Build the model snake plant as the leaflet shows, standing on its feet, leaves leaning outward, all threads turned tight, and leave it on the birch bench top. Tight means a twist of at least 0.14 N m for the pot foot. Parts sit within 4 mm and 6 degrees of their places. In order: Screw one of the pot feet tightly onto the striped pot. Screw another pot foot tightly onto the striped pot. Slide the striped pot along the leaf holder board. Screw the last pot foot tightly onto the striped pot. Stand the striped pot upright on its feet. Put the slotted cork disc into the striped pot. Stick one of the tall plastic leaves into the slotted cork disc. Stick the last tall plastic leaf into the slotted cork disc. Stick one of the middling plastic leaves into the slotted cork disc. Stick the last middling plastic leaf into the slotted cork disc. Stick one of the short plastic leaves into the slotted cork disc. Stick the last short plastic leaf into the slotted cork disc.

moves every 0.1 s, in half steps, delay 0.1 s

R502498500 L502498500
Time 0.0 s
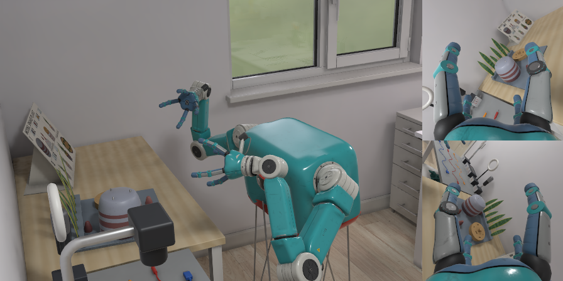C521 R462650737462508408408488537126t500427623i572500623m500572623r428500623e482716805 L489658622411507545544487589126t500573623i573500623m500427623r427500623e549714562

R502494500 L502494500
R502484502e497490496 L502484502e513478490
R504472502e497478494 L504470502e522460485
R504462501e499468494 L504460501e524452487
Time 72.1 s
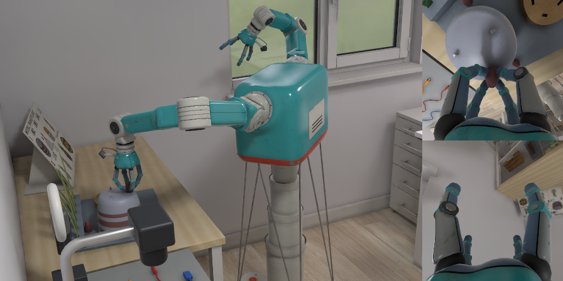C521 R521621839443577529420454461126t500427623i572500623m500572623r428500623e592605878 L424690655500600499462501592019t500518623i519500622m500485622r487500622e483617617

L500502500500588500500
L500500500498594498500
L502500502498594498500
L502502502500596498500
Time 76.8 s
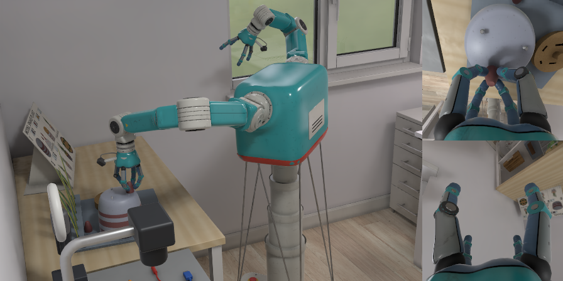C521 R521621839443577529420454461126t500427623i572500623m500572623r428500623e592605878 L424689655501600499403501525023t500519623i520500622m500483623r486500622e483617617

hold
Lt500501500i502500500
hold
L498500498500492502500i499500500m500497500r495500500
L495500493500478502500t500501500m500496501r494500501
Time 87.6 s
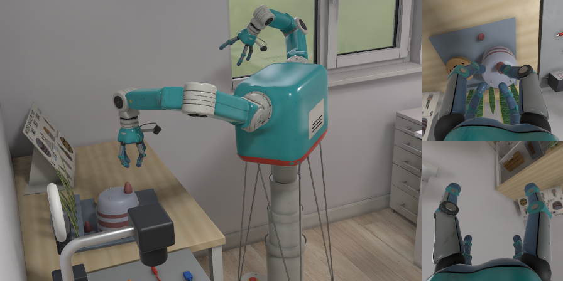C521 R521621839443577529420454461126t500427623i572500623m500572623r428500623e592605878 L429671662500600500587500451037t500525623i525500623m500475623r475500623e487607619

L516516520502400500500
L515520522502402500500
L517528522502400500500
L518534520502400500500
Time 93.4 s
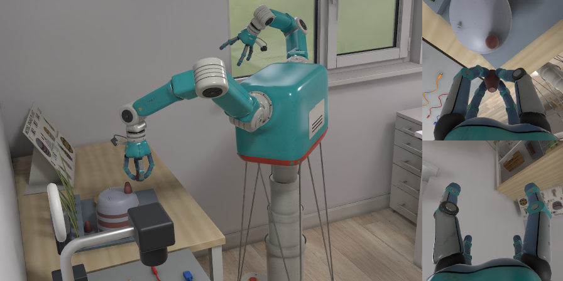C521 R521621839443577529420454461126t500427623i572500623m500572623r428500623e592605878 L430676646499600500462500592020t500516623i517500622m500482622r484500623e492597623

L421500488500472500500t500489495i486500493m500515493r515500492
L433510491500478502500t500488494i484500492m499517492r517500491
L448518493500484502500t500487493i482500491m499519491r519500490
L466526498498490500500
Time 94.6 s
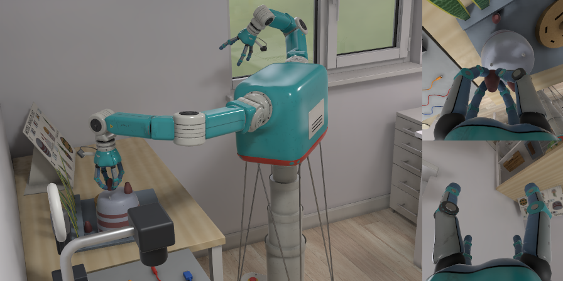C521 R521621839443577529420454461126t500427623i572500623m500572623r428500623e592605878 L411683644500600500442500582020t500516623i517500622m500482623r483500623e479628617

L492518501
L490520501
L492518501
L496510499
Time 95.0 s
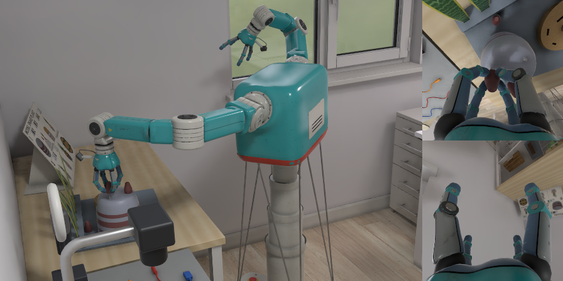C521 R521621839443577529420455461126t500427623i572500623m500572623r428500623e592605878 L409687644500600500442500582020t500516623i517500622m500482623r483500623e477632618

hold
L500498500
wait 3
L502498498
L502502498
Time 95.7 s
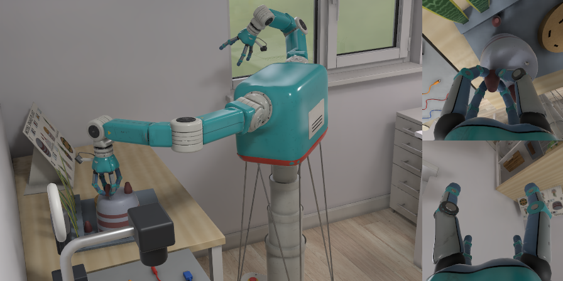C521 R521621839443577529420454461126t500427623i572500623m500572623r428500623e592605878 L409688644500600500442500582020t500516623i517500622m500482623r483500623e477632618

L500504498
L500506498
L500506500
L502506500
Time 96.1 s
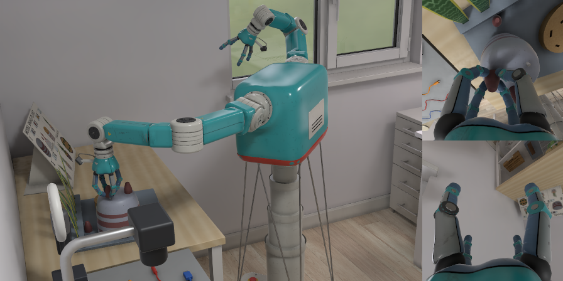C521 R521621839443577529420454461126t500427623i572500623m500572623r428500623e592605878 L409689644500600500442500582020t500516623i517500622m500482623r483500623e476633618

L502506500m499513493
L500498500t500489495i486500493m499515493r515500493
Lt500488494i485500492m499516492r516500492
Lm499516492
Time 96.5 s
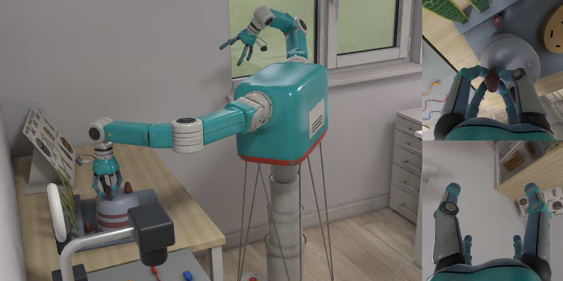C521 R521621839443577529420454461126t500427623i572500623m500572623r428500623e592605878 L409689644500600500442500582020t500516623i517500622m500482622r484500623e476633618

Lm499516492
Lm499516492
Lm499516492
L502498498t500491496i488500495m499513494r513500494
L504498499m499513494
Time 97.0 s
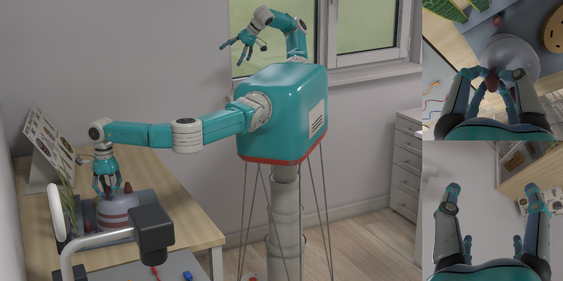C521 R521621839443577529420454461126t500427623i572500623m500572623r428500623e592605878 L409689644500600500442500582020t500516623i517500622m500482622r484500623e476633618

L504498499m498513494
L502498498t500490495m498513494
L502500498m498513494
Lm498513494
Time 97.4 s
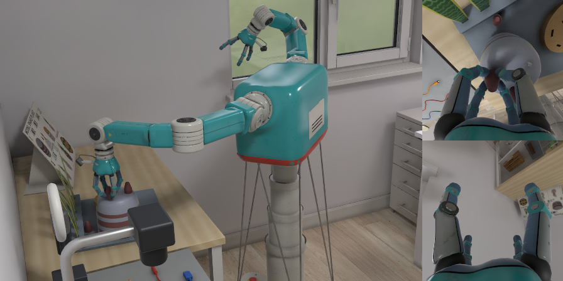C521 R521621839443577529420454461126t500427623i572500623m500572623r428500623e592605878 L409690644500600500442500582020t500516623i517500623m500482622r484500623e477633617

L502500500m498513494
Lm498513494
L500500500i488501494m498513494
Lm498513494
Lm498513494
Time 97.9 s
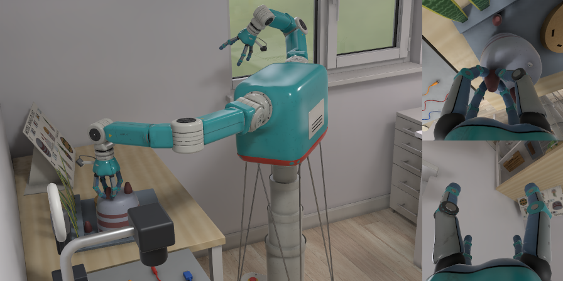C521 R521621839443577529420454461126t500427623i572500623m500572623r428500623e592605878 L409690644500600500442500582020t500516623i517500622m500482622r484500623e477633617

Lm498513494
Lm498513494
L502498500m498513494
L502500500m498513494
Lm498513494
L502500500m498513494
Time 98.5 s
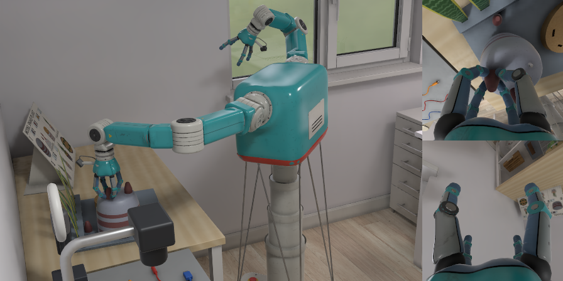C521 R521621839443577529420454461126t500427623i572500623m500572623r428500623e592605878 L409691644500600500442500582020t500516623i517500623m500482623r484500623e477633617

L502502500m498513494
Lt500489495i485501493m498515493r515501493
Lt500488493i483501491m498517491r517501491
Lt500487493i482501490m498519490r518501490
Lm498519490
L500502500m498519490
Lm498519490
Lm498519490
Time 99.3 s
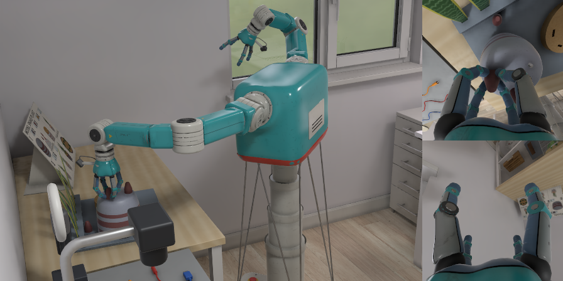C521 R521621839443577529420454461126t500427623i572500623m500572623r428500623e592605878 L409691644500600500442500582019t500515623i517500622m500482622r484500622e477633617

Lm498519490
L502502500500508500500m498519490
L502502500500542500500m498519490
L500502500498576500500m498519490
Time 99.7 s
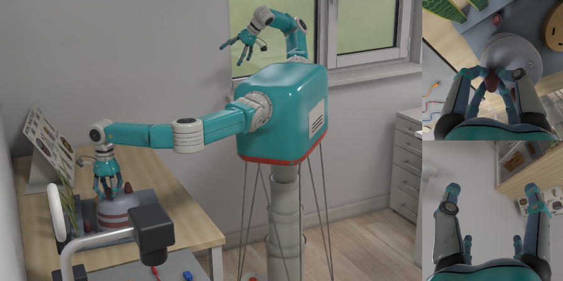C521 R521621839443577529420454461126t500427623i572500623m500572623r428500623e592605878 L409691644500600500453500588019t500515623i517500622m500482622r484500622e477633617

L500500500498590500500m498519490
L500500500500592500500m498519490
L500502500500592500500m498519490
L500502500498592500500m498519490
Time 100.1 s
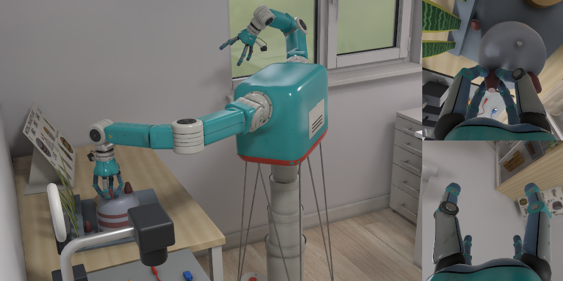C521 R521621839443577529420454461126t500427623i572500623m500572623r428500623e592605878 L409691644500600500519500598019t500515623i517500622m500482622r484500622e477634617

L500502500498592500500m498519490
L500502500498592500500m498519490
L500502500500592500500m498519490
L498500500500592500500m498519490
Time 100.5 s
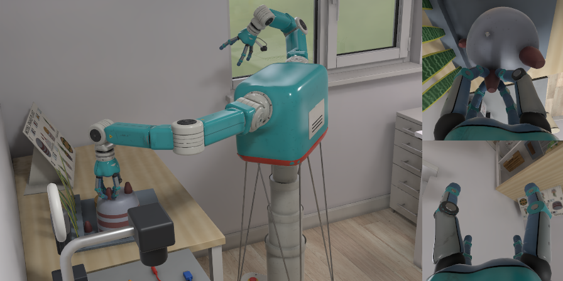C521 R521621839443577529420454461126t500427623i572500623m500572623r428500623e592605878 L409691643499600500577500563019t500515623i517500622m500482622r484500622e477634617

L498502502498592500500m498519490
L498502502498592500500m498518490
L498502502500592500500m498518490
L498502502500592500500m498518490
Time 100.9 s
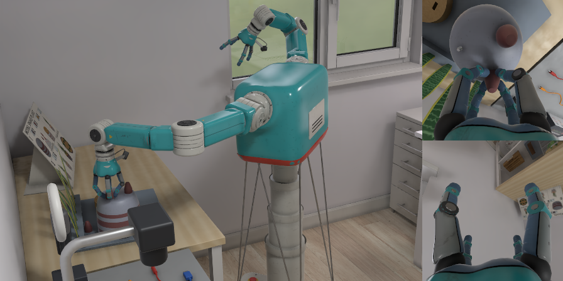C521 R521621839443577529420454461126t500427623i572500623m500572623r428500623e592605878 L409691643500600500600500499019t500515623i517500622m500483622r484500622e477635617

L500500502498592500500m498518491
L500500502498592500500m498518491
L500502502500592500500m498518491
L500502502500592500500m498518491
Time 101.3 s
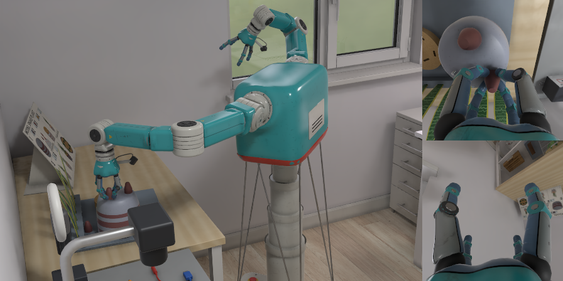C521 R521621839443577529420454461126t500427623i572500623m500572623r428500623e592605878 L409691643500600500577500436019t500515623i517500622m500483622r484500622e477635617

L499502504500592500500m498518491
L499500504500592500500m498518490
L499500504500592500500m498518491
L499502504498592500500m498518491
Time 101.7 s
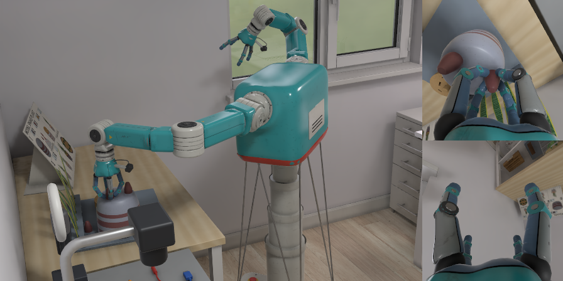C521 R521621839443577529420454461126t500427623i572500623m500572623r428500623e592605878 L409691643499600500519500402019t500516623i517500622m500483622r484500622e477636617

L501502504498592500500m498518491
L501500504500592498500m498518491
L502500502500592498500m498518491
L502502502500592500500m498518491
